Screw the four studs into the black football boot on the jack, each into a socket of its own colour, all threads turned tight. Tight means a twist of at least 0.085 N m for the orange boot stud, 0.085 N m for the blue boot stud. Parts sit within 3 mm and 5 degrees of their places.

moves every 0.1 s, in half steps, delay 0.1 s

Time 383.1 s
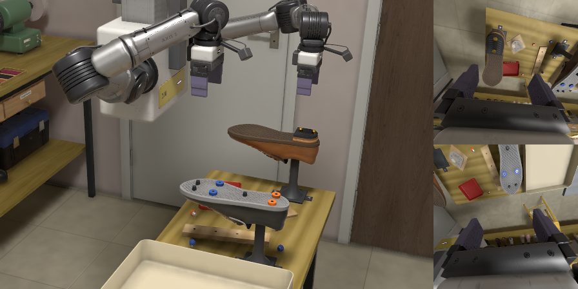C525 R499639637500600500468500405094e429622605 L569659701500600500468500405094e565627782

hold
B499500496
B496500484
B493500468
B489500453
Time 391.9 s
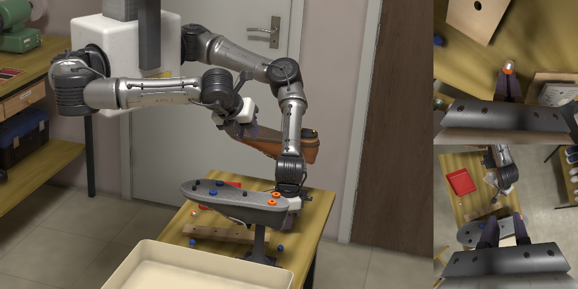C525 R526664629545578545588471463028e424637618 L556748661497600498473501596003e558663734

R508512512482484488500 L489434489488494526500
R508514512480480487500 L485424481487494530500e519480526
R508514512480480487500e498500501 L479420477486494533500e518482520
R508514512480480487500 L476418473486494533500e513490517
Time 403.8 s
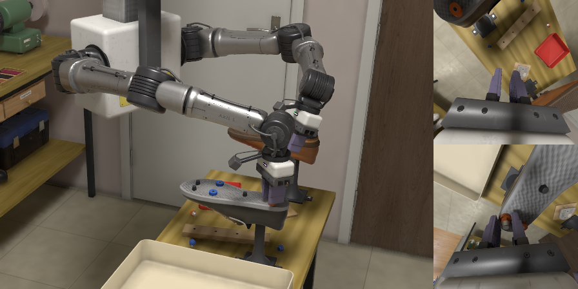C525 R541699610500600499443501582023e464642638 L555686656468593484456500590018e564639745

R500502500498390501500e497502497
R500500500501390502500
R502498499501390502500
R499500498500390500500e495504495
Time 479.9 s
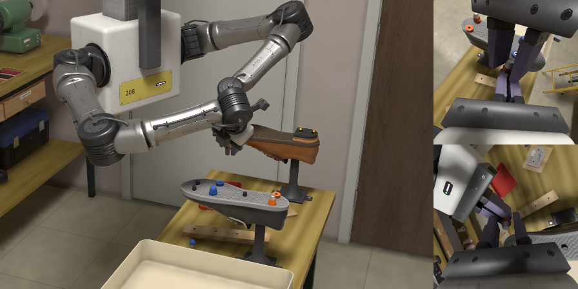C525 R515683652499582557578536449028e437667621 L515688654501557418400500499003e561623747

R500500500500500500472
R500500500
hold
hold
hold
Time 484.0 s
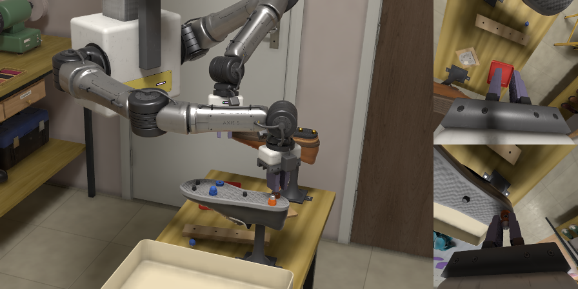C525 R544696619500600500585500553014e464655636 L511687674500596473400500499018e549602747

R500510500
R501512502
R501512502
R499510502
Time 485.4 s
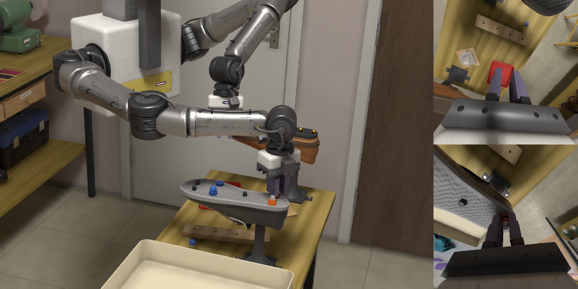C525 R544699619500600500585500553014e464657636 L511687674500596473400500499018e549602747

R499502504500590500500
R499502504502606499500
R499502504502608499500e498500499
R499502504502610499500
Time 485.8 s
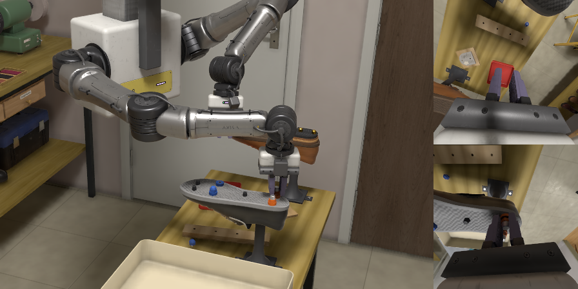C525 R544699619500600500598500482014e464657636 L511687674500596473400500499018e549602747

R499502504502610499500
R499502504502608499500
R499502504502608499500
R499502504502608499500e502498499
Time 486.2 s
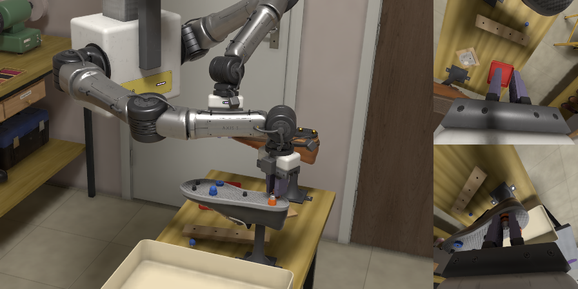C525 R544699619501600500555499416014e463659636 L511687674500596473400500499018e549602747

R501500504502608499500 Le500498500
R501500502502610499500
R501500502502610499500e500500500
R501500502502610499500
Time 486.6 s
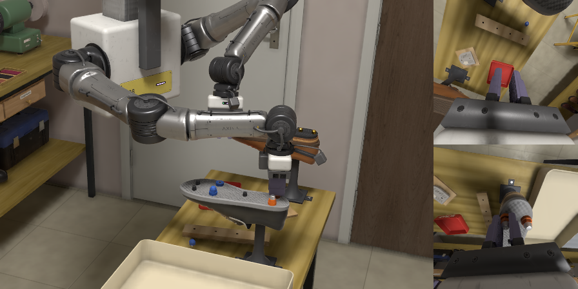C525 R544699619500600500487500401014e464659636 L511687674500596473400500499018e549602747

R501500502502608499500
R501500502500608500500
R501500502500608500500
R501500502500608500500
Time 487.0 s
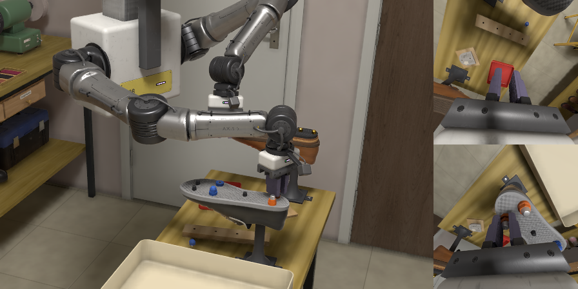C525 R544699619500600499413500450014e464660637 L511687674500596473400500499018e549602747

R501500502499608498500e499500498
R501500502499608498500
R499500502500608500500
R499500502502608499500
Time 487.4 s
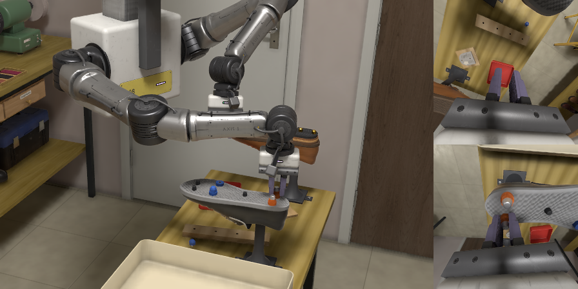C525 R544699619500600499404500529014e464660637 L511687674500596473400500499018e549602747

R499500502501608498500
R499500502500608500500e500500500
R499500502500604500500
R499500502500586500500
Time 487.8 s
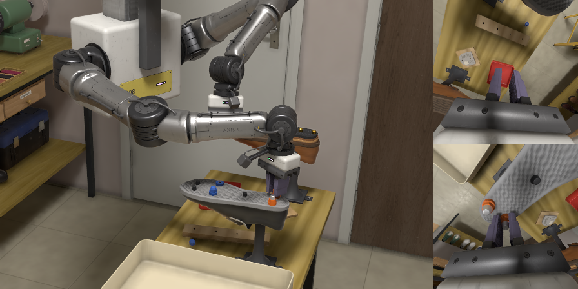C525 R544699619500600499454500589014e464661637 L511687674500596473400500499018e549602747

R499500502500562500510
R499500502500534500509
hold
hold
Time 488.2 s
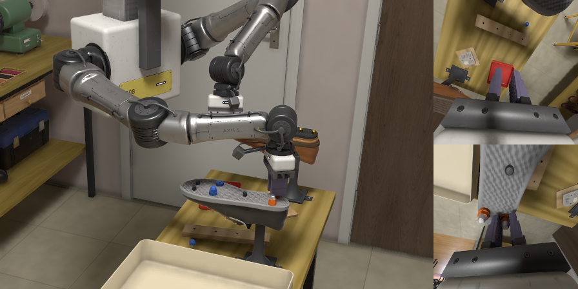C525 R544699620500600499482500598024e464662637 L511687674500596473400500499018e549602747

R499500498500492500500
R499500498500454500500
R500500500500412500500
R500500500500392500500e497490497
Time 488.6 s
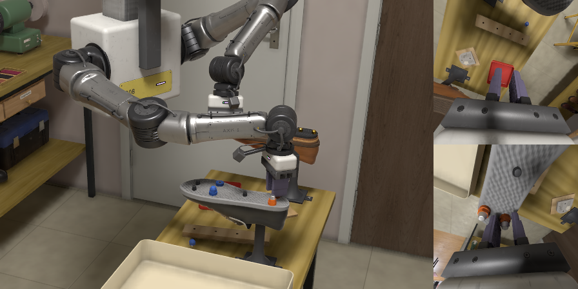C525 R544699620500600499450500587023e464662637 L511687674500596473400500499018e549602747

R500500500500390500500
R500498500500390500500
R500500500500388500500
R500500500500388500500
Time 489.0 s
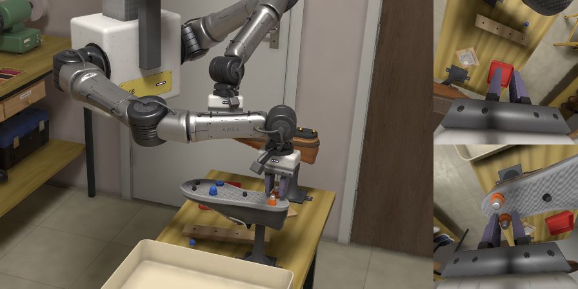C525 R544699620500600499402500522023e464661637 L511687674500596473400500499018e549602747

R500502500500390500500e501490498
R500500500500390500500
R500500500500388500500
R500500500500388500500
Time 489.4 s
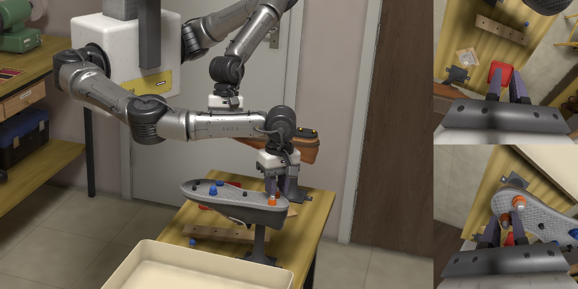C525 R544699620501600500419500442023e463660636 L511687674500596473400500499018e549602747

R500500500500390500500
R500500500500390500500
R500500500498390501500e499488498
R500500500498390501500
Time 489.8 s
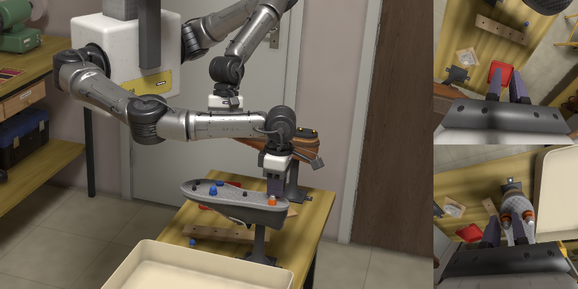C525 R544699620500600500488500401023e463659636 L511687674500596473400500499018e549602747

R500500500500390500500
R500502500500388500500
R500500500500388500500
R500500500500390500500
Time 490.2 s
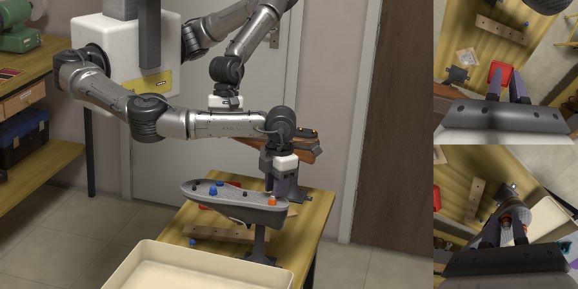C525 R544699620500600500566500425023e463658636 L511687674500596473400500499018e549602747

R500500500500390500500e502492499
R500500500500390500500
R499500498500390500500
R500500500500390500500
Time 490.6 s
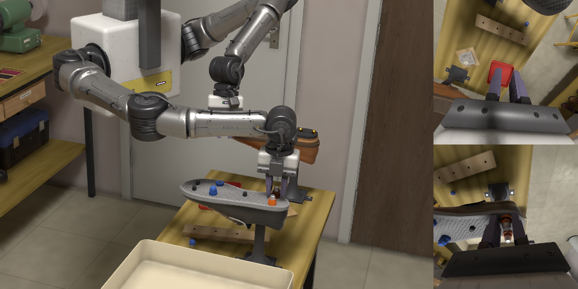C525 R544699620500600501599500487023e464657636 L511687674500596473400500499018e549602747

R501500502498392501500
R500500500498412501500
R500502500500436500476e502496499
R500500500500464500500
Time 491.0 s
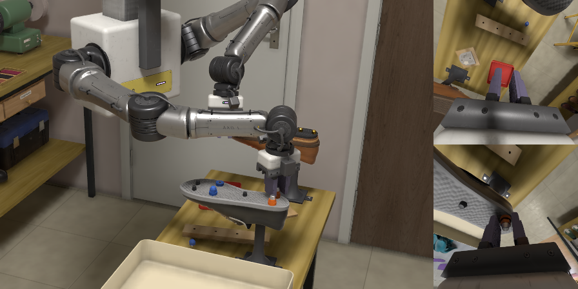C525 R544699620500600500580500560023e464657636 L511687674500596473400500499018e549602747

R500498500500486500500
R500500500500496500500
R500500500
hold
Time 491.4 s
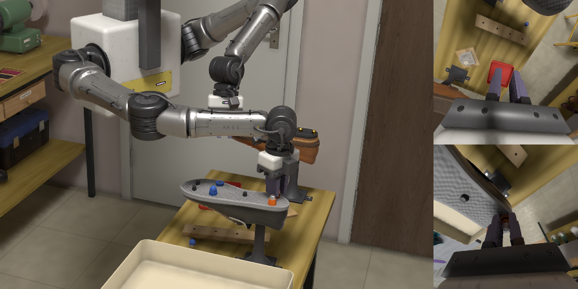C525 R543699620499600500576501565014e464657636 L511687674500596473400500499018e549602747

hold
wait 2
R502500499500546500500
R502500499500592500500
R502500499500610500500e496500501
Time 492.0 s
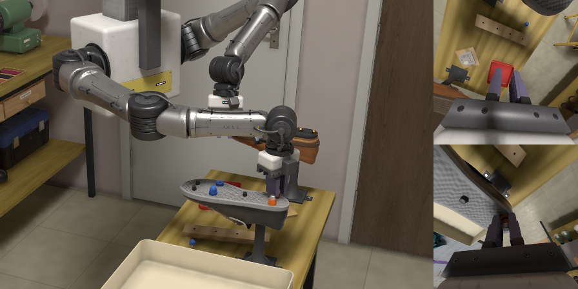C525 R543699620499600500589500546014e464658636 L511687674500596473400500499018e549602747

R500500500500610500500
R500500500500610500500
R500500500500612500500
R500500500500612500500e500498500
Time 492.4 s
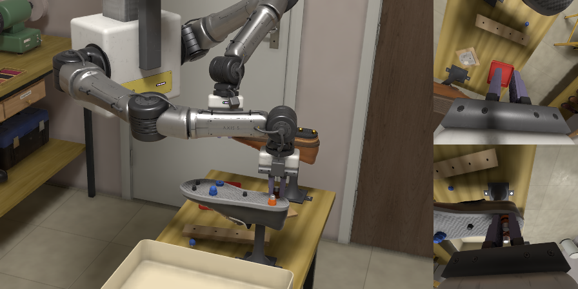C525 R544699620500600500594500465014e464658636 L511687674500596473400500499018e549602747

R498500501500610500500
R498500501500610500500
R496500501500612500500
R496500501500612500500e499502498
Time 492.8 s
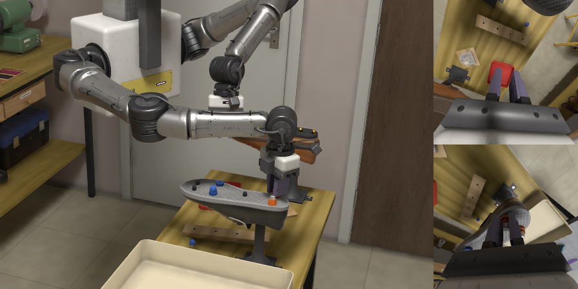C525 R544699619500600500537500407014e464659636 L512687674500596473400500499018e549602747

R496500501500610500500
R497500503502610499500
R497500503502612499500e499502498
R497500503500612500500
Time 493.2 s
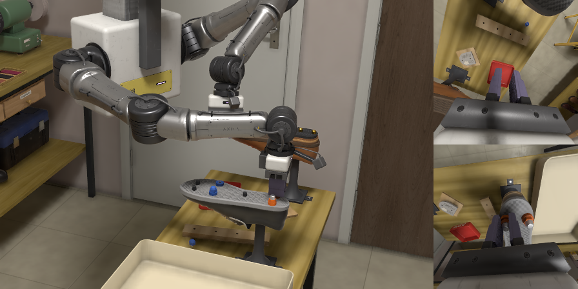C525 R544699619501600499456500410014e464659636 L512687674500596473400500499018e549602747

R497500505502610499500
R497500505502610499500
R497500505502610499500e499498498
R498500507502610499500
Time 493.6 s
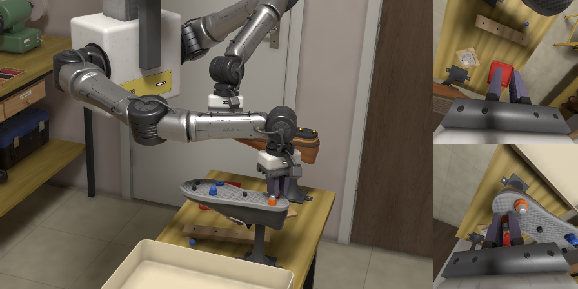C525 R544699619500600499404500473014e464660637 L511687674500596473400500499018e549602747

R498500507502610499500
R500500506502610499500
R500500506502610499500
R500500506502610499500e500504500
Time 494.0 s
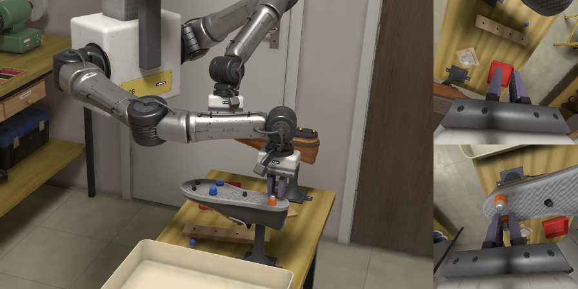C525 R543699619500600499410500544014e464661637 L511687674500596473400500499018e549602747

R502500506502606499500
R502500506502590499500
R501500504500566500510
R503498503499536498509
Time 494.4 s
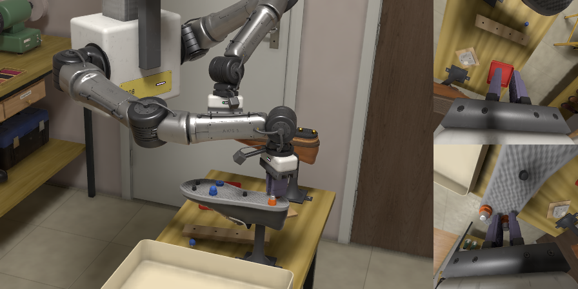C525 R543699619499600499472500596014e464662637 L511687674500596473400500499018e549602747

hold
hold
hold
hold
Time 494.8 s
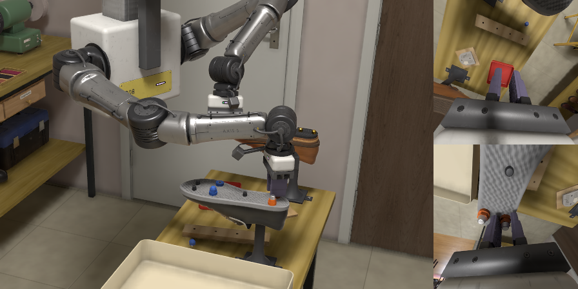C525 R544699620500600499481501598023e464662637 L511687674500596473400500499018e549602747

R498502501500492500500
R498502501500454500500
R500500500501412502500e500490500
R500500500501394502500
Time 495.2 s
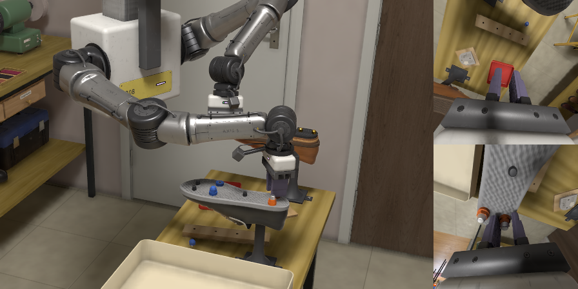C525 R543699620500600499459501591023e464662637 L511687674500596473400500499018e549602747

R502498499500390500500
R500500500500388500500
R500500500500390500500e495492497
R500500500500390500500
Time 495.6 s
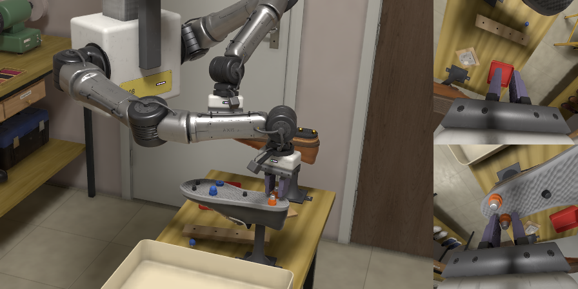C525 R544699620500600499405500531023e464661637 L511687674500596473400500499018e549602747

R500498500500390500500
R500500500500388500500
R500500500500388500500
R500500500500390500500e499492498
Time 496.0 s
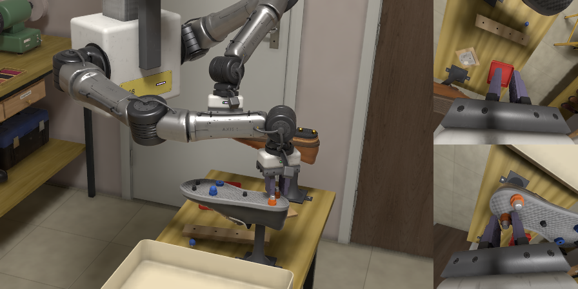C525 R544699620501600499409500460023e464660636 L511687674500596473400500499018e549602747

R500500500500390500500
R499500498500390500500
R500500500500390500500
R500500500498390501500e502494499
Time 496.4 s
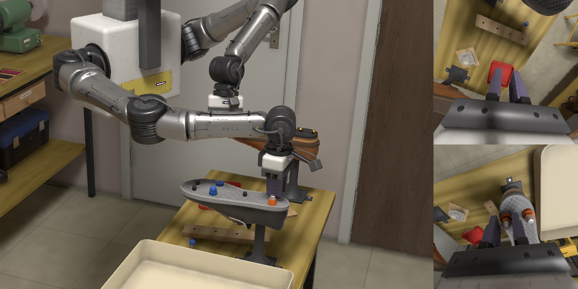C525 R544699619501600500478500402023e463659636 L511687674500596473400500499018e549602747

R500500500498388501500
R500500500500388500500
R500500500501390502500
R500500500500390500500e500492500
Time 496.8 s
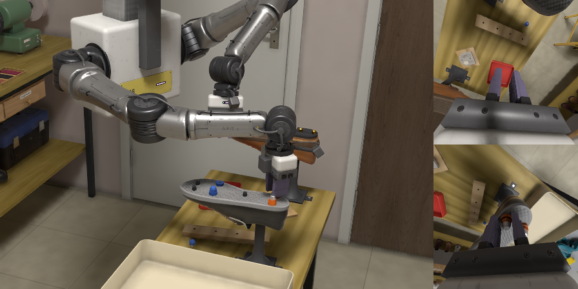C525 R544699620500600500558500419023e464659636 L511687674500596473400500499018e549602747

R500500500500390500500
R500500500500388500500
R500500500500388500500
R500500500500390500500
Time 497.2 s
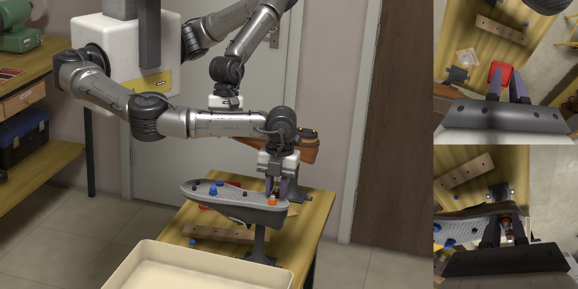C525 R544699620500600501599500488023e464658636 L511687674500596473400500499018e549602747

R500500500500394500500e500494500
R500500500500412500500
R500500500499436498476
R500500500499464498500
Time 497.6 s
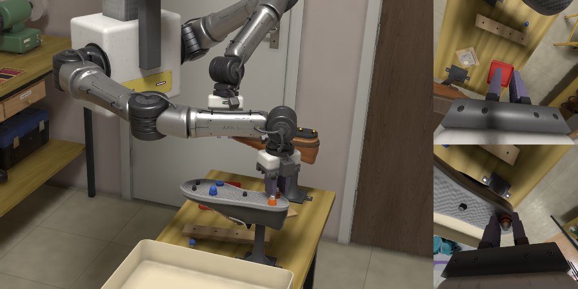C525 R544699620500600500583500556023e464657636 L511687674500596473400500499018e549602747

R500500500500484500500
hold
hold
hold
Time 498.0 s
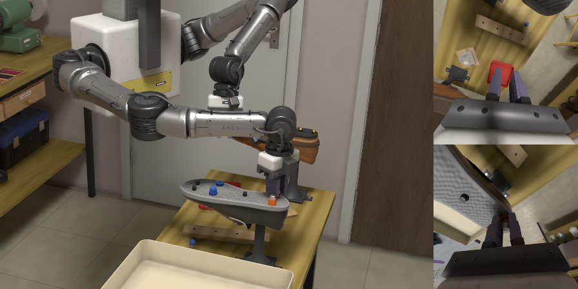C525 R543699620500600500576500565014e464657636 L511687674500596473400500499018e549602747

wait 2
R500500500500546500500
R500500500500594500500
R500500500500610500500e498496499
R500498500500610500500
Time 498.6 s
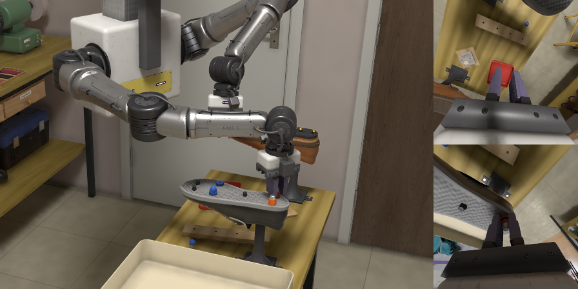C525 R544699620500600500593500536014e464658636 L511687674500596473400500499018e549602747

R500498500500610500500
R500498500500610500500
R498498501500610500500
R498498501500612500500e498498499
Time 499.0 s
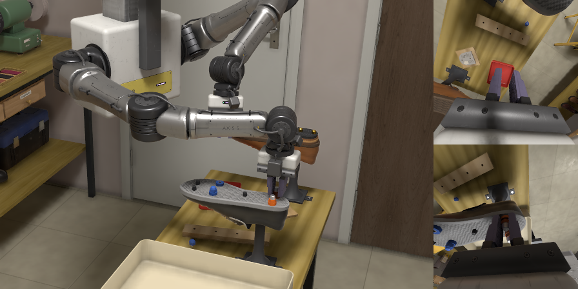C525 R544699620501600500585500447014e464658636 L511687674500596473400500499018e549602747

R498498501500612500500
R498498501502610499500
R496498501502610499500
R497498503500610500500
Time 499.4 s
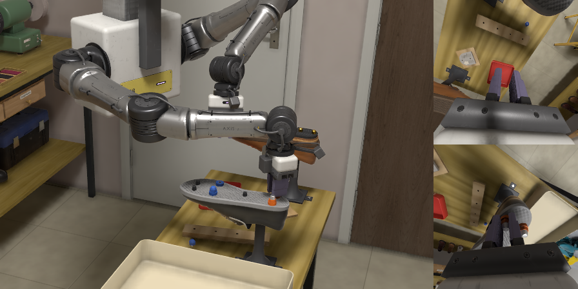C525 R544699619501600500517500402014e464659636 L512687674500596473400500499018e549602747

R497498503502612501500e500498500
R497498503502612499500
R497498503500610500500
R497498505502610501500
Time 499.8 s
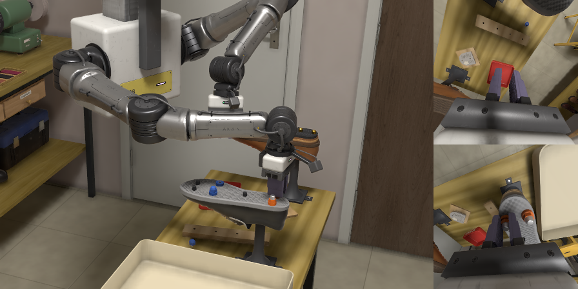C525 R544699619501600499438500421014e464660636 L511687674500596473400500499018e549602747

R497498505502610499500e502502499
R497498505502610499500
R497498505502610499500
R500498506502610499500e500498500
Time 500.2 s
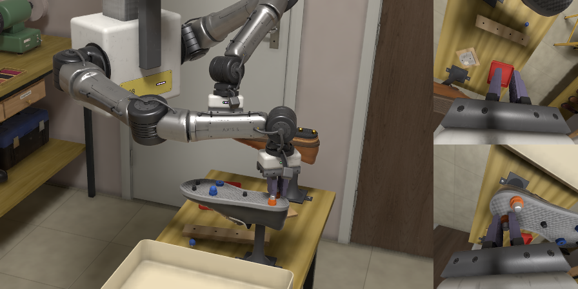C525 R544699619500600499400500493014e464661637 L511687674500596473400500499018e549602747

R500498506502610499500
R500498506502610499500
R500498506502610499500
R502498506502608499500
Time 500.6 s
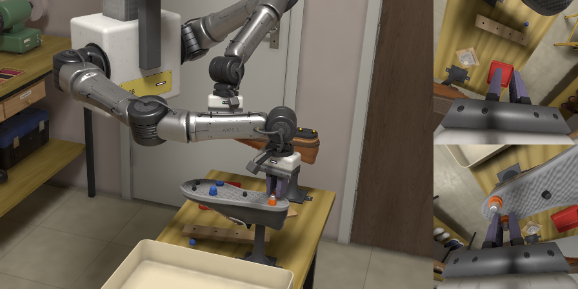C525 R543700619500600499427500569014e464661637 L511687674500596473400500499018e549602747

R501498504502590499500
R501498504499568498510
R501498504499538498509
hold
